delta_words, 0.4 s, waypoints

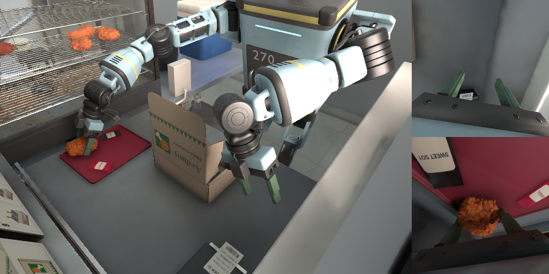R -430 606 712, -38 88 -30, 62 0 -78, 75. L 138 459 385, 38 91 -20, 66 -41 -63, 68. Base. Camera 630, 2 61 79, 100 -3 0

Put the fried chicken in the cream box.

R right 9 up 48 away 1 cw 1 close 3 L right 0 B500500500
